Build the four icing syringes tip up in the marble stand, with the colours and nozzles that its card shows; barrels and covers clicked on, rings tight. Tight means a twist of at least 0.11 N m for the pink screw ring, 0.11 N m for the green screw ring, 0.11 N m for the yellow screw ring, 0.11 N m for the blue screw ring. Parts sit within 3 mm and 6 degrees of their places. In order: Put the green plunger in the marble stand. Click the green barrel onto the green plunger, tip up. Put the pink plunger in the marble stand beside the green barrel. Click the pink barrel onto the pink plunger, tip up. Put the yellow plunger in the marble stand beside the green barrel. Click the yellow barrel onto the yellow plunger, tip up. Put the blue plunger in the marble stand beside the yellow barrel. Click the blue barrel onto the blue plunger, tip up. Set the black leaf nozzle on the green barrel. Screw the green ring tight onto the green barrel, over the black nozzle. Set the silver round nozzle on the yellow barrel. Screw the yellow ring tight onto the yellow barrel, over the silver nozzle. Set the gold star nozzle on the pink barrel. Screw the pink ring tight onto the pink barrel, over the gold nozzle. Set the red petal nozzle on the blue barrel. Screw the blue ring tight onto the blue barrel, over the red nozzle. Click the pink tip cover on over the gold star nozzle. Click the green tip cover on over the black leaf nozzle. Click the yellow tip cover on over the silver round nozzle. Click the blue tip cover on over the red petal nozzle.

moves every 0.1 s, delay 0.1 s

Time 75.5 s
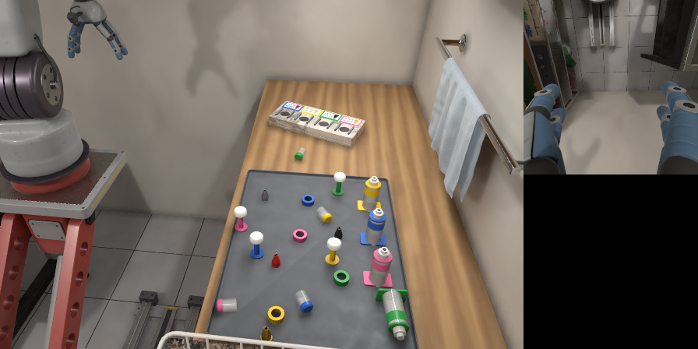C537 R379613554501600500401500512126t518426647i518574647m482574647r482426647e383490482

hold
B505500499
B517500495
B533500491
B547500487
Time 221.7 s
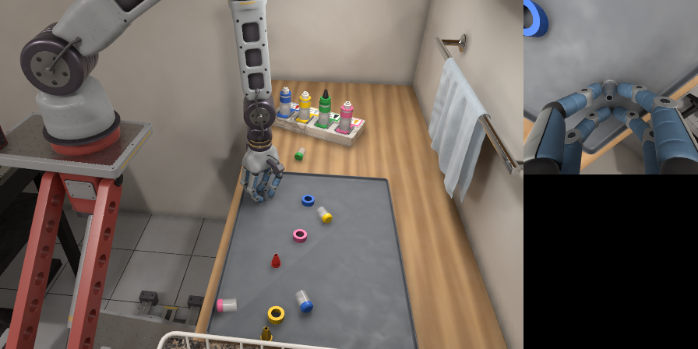C537 R499680471500600500421500439018t518482647i518516647m482510647r482493647e482525470

Rm500495500
Rt500504499i500495499m500495498r500505498
Rt500509497i500488496m500490495r500512494
R500500501t500513495i500483493m500484491r500518490
R501496504
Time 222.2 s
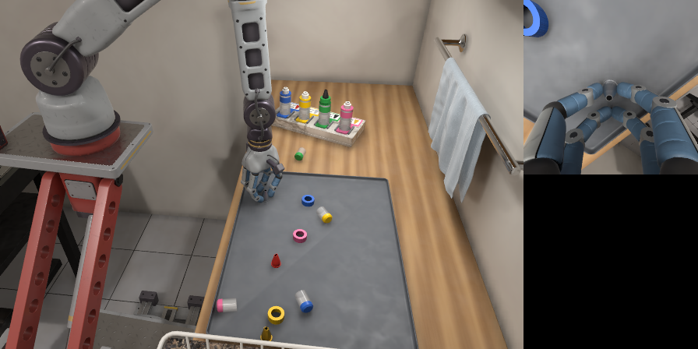C537 R499680471500600500421500439015t518484647i518515646m482507647r482495647e482525470

R504491510501499501500i500483493
R508484523501496501500
R513480537500494500500
R516477548500491500500
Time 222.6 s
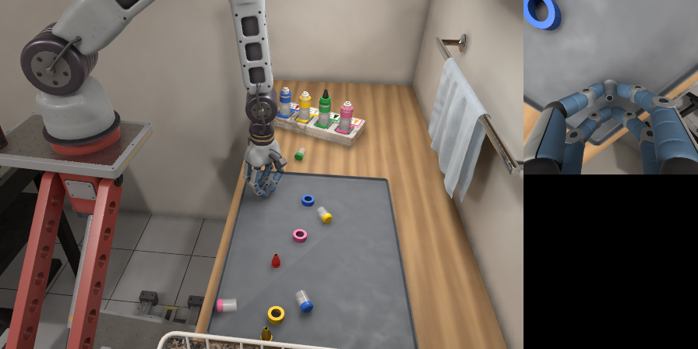C537 R501677476500600501422500437014t518485646i518514646m482506646r482496646e480522474

R519478553500490500500
R519478556500488500500
R520479556500487500500
R520478556500487500500
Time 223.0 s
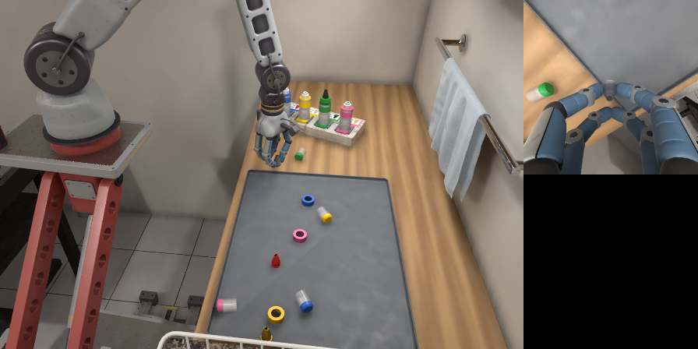C537 R508667497500600500432500427014t518485646i518514646m482506646r482496646e474518488

R520478556501487500500
R519479556501486500500
R519479555501486500500
R519479556500487500500
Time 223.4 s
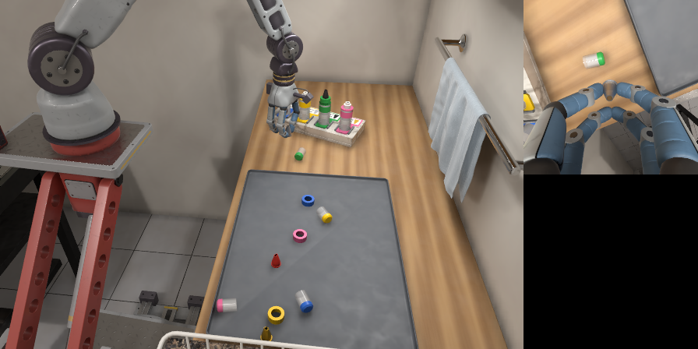C537 R516658520500600500447500415014t518485646i518514646m482506646r482496646e469517500

R520479555500487500500
R520480556500488500500
R519481555501489500500
R517484551501491500500
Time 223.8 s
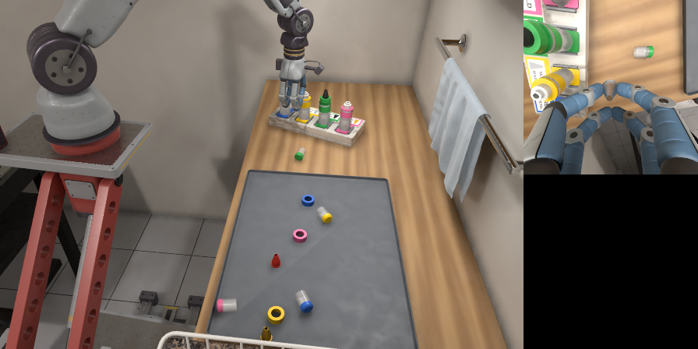C537 R524649544500600499464499407014t518485646i518514646m482506646r482496646e467520511

R515489543501493500500
R511496530500496499500
R506502517500498499500
R502504507
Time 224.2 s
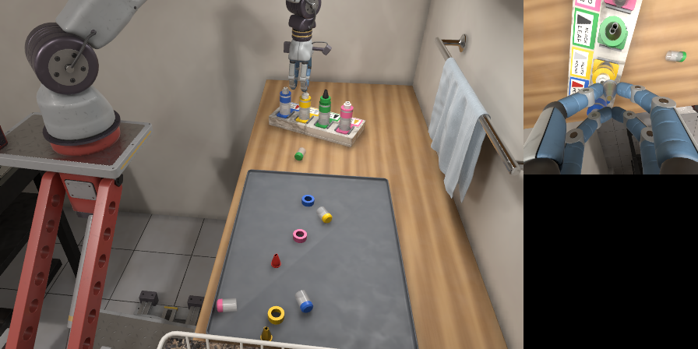C537 R530644562500600499474499403013t518485646i518514646m482506646r482496646e467527519

R501502501501500500500
hold
hold
R500504500
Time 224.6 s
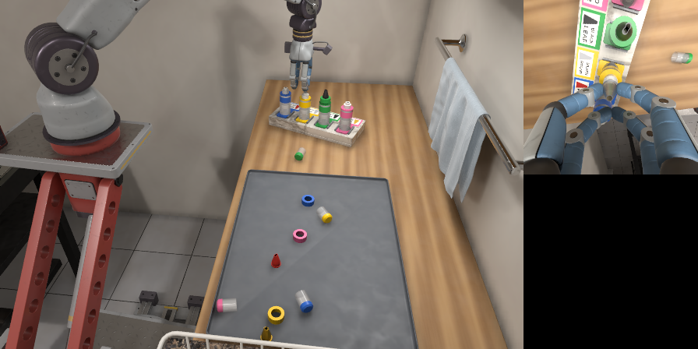C537 R531645563500600500475500403013t518485646i518514646m482506646r482496646e468528519

R500508500500500499500
R500509499
R500508499
R501507500
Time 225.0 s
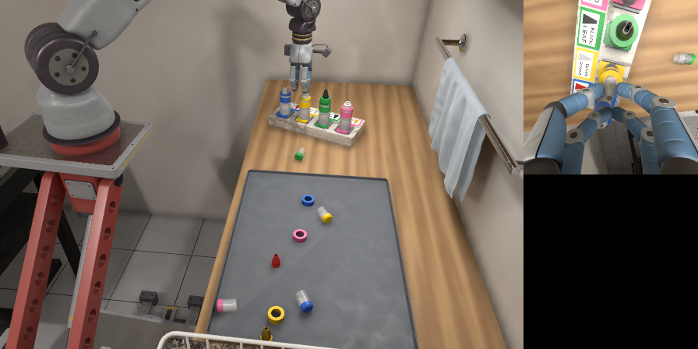C537 R531648563501600500475500403013t518485646i518514646m482506646r482496646e468529520

R500505500
R500502500
hold
hold
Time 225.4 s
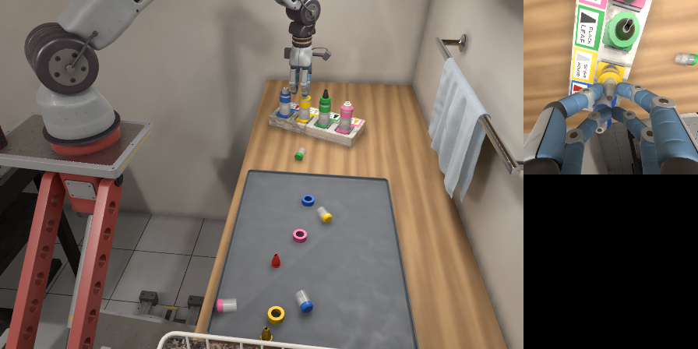C537 R531650563501600500475500403013t518485646i518514646m482506646r482496646e469530520

Rt500506498i500492497m500492496r500509496
Rt500500501i500499500m500499500r500501500
Rt500499500i500501500m500501500r500499500
hold
Rt500499499i500501499m500500499r500499499
Ri500501500m500501500
Rt500495500i500505500m500505500r500495500
Rt500492500i500508500m500512500r500488500
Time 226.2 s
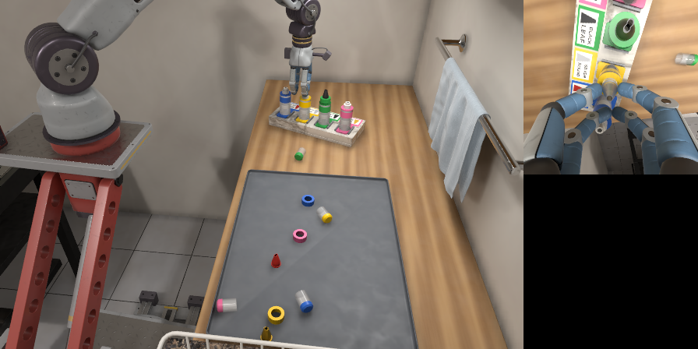C537 R531650563501600500475500403019t518482646i518517646m482509646r482493646e469530520

R500494500t500489500i500511500m500516500r500482500
R500486500t500490500i500511500m500516500r500482500
R500470499t500494500i500507500
R500456497t500498500i500503500
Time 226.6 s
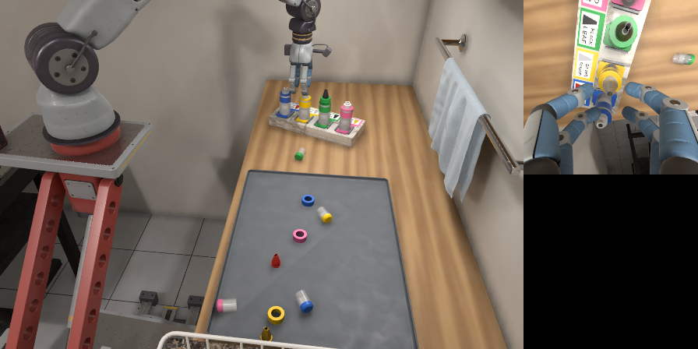C537 R531646563501600500475500403042t518470646i518528646m482525646r482475646e468529520

R499448485500495500500t500501500i500500501
R497452470500490500500t500502500i500499500
R495470453500482500500i500499500
R493492443500476500500
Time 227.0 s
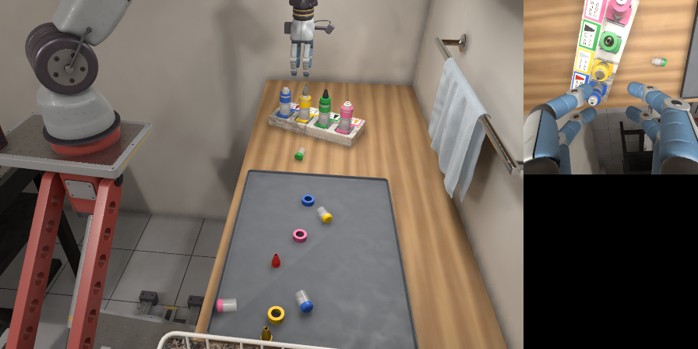C537 R530626554502600501484501401043t518470646i518529647m482529646r482471646e462517513

R493508438500471501500
R493514439500469500500
R494517442499468500500
R494517444499468500500
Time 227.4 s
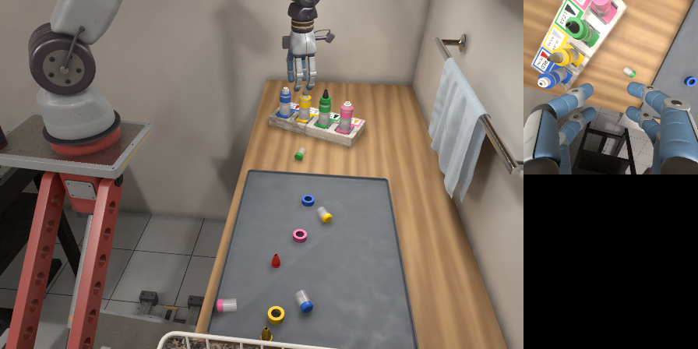C537 R527630529501600501526501403042t518471646i518529647m482529646r482471646e460508500

R495516447499467500500
R494515448500467500500
R494515450500467500500
R495514451499467500500
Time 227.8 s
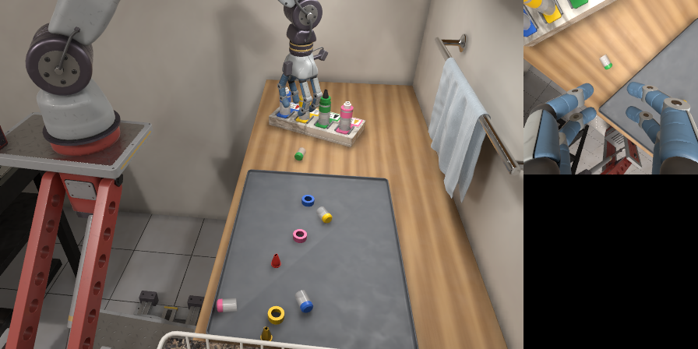C537 R525636507500600501567501426042t518471646i518529647m482529646r482471646e462506489

R495514453499467500500
R495514453500467500500
R495514453500467500500
R495514454499467500500
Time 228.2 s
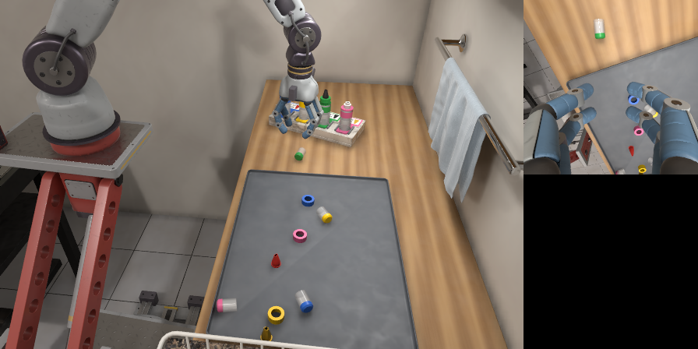C537 R523642487500600501593501464042t518471646i518529647m482529646r482471646e464506479

R494514454499467499500
R495514454500467499500
R495513454500467500500
R495514455499467500500
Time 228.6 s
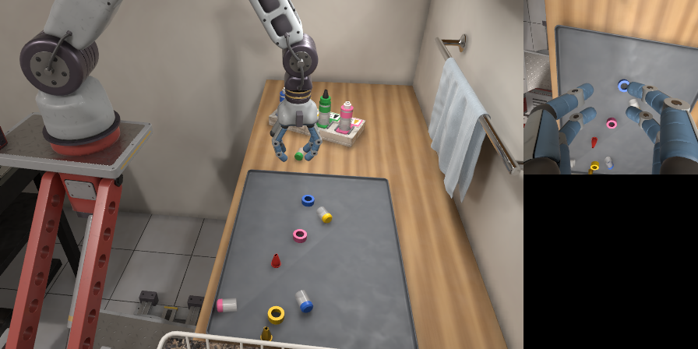C537 R521648468500600501599500511042t518471646i518529647m482529646r482471646e467508469

R494514454499467500500
R495514453499467500500
R495513452499467500500
R494514453499467500500
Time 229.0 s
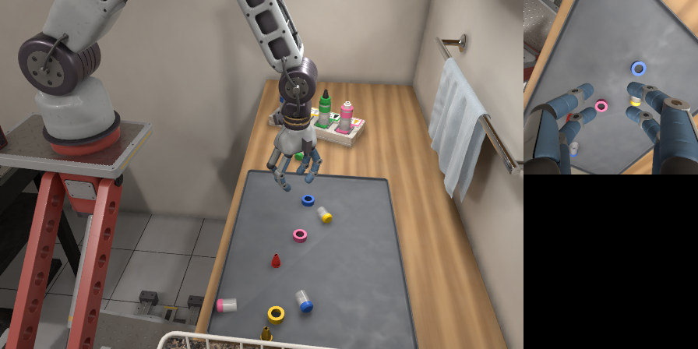C537 R518654449499600500583500555042t518471646i518529647m482529646r482471646e469511457

R494514452500467499500
R495515451500467499500
R494515450499467500500
R494515449499467500500
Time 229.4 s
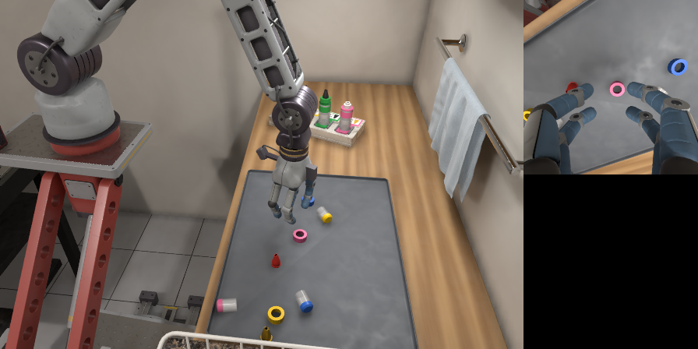C537 R516660428500600500549500587042t518471646i518529647m482529646r482471646e471516444

R494516447499467500500
R493517445500468500500
R493517443500469500500
R493517441499469499500
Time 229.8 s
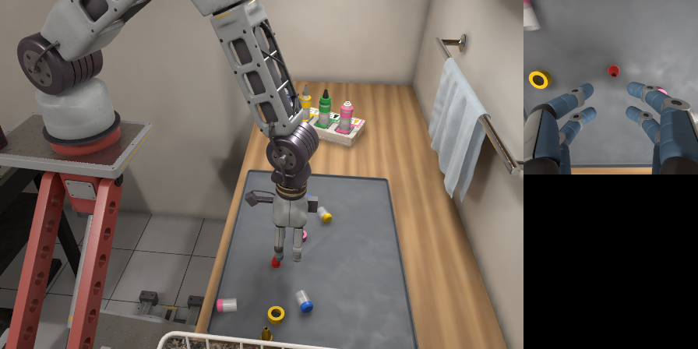C537 R514667406499600501505499600042t518471646i518529647m482529646r482471646e471523430

R493517443499472499500
R493516448499476500500
R496512461499483500500
R498507476499490500500
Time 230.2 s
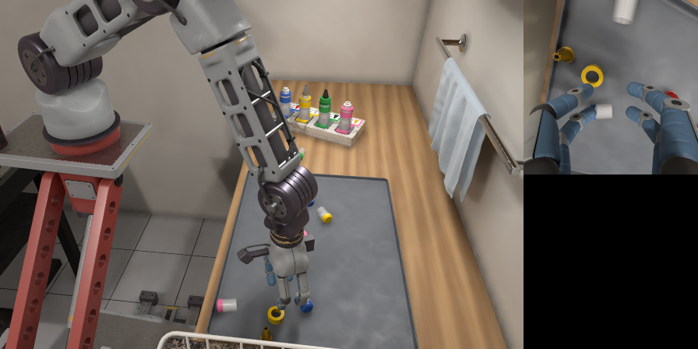C537 R511673383500600500467500594042t518471646i518529647m482529646r482471646e469532415

R499503488500496500500
hold
hold
hold
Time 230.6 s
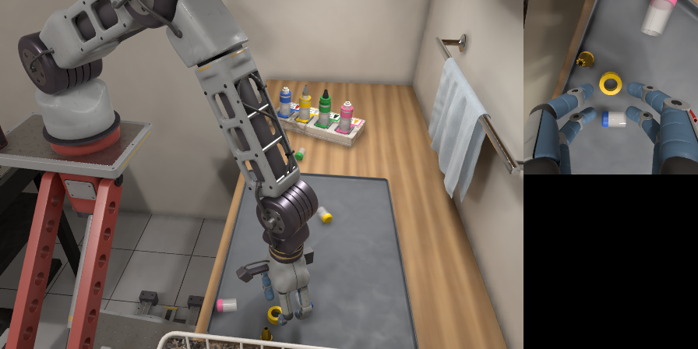C537 R511675378500600500462500592042t518471646i518529647m482529646r482471646e468535411

R500506501
R500511501
R500514501499499500500
R500511500
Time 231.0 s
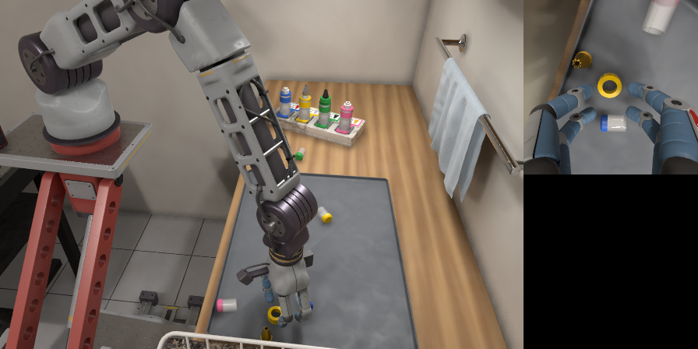C537 R511678379500600500462500592042t518471646i518529647m482529646r482471646e469537410

R500507500
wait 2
Rt500501500i500498500m500499500r500501500
Rt500505500i500495500m500496500r500504500
hold
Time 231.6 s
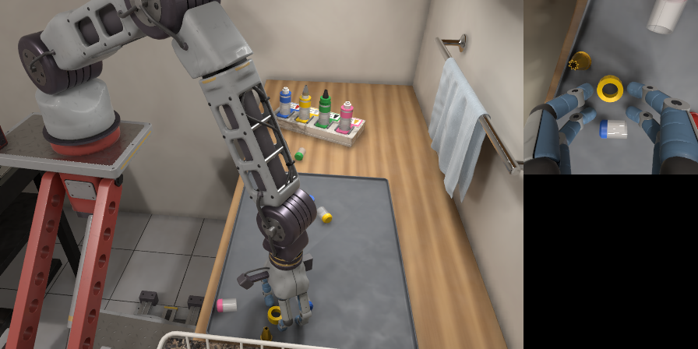C537 R511680379500600499461501592042t518471646i518529647m482529646r482471646e470539410

Rt500505500i500495500m500496500r500504500
Rt500505500i500495500m500496500r500504500
Rt500505500i500495500m500496500r500504500
Rt500499500i500501500m500496500r500504500
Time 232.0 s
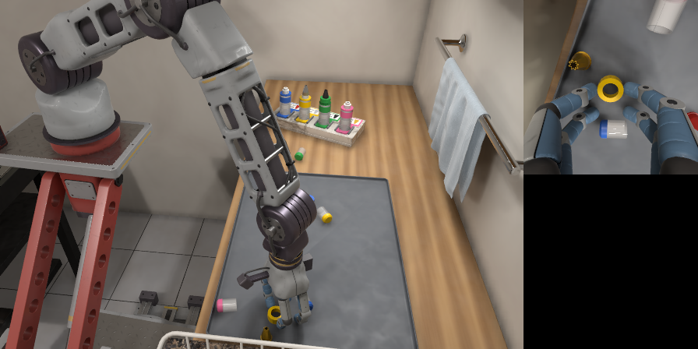C537 R511680379500600499461501592031t518477647i518524647m482524646r482476646e470539410

Rt500499500i500500499m500496501r500504501
Rm500496500r500504500
Rm500495500r500505500
Rm500495500r500505500
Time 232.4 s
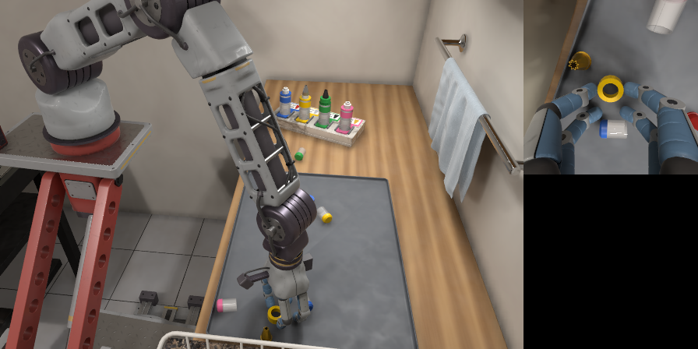C537 R511680379500600499461501592032t518476647i518524646m482519647r482481647e470539410

Ri500501501m500495500r500505500
Rm500495500r500505500
R500501500500501500500m500495500r500505500
Rm500495500r500505500
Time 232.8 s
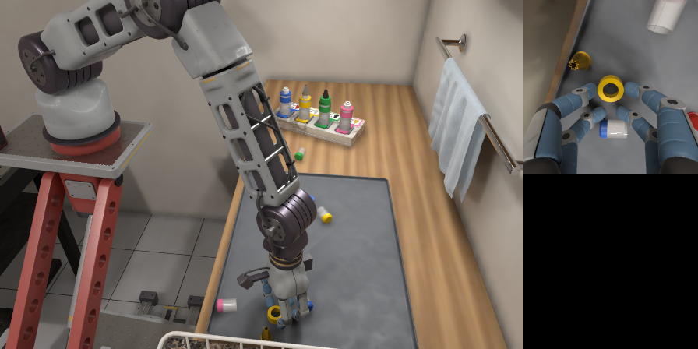C537 R511680379500600499461501592033t518476647i518525647m482514647r482486647e470539410

R500500500m500495500r500505500
Rm500495500r500505500
Rm500495500r500505500
Rt500507498i500489497m500492496r500508496
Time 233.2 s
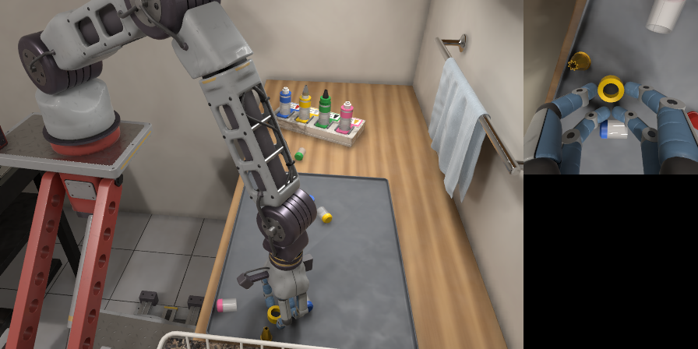C537 R511680379500600499462501592033t518476647i518525647m482508647r482492647e470539410

Rt500504500i500496500m500497500r500503500
Rt500501500i500498500m500497499r500503499
Rt500507498i500490497m500489495r500511495
R500499500t500513495i500480492m500480489r500520489
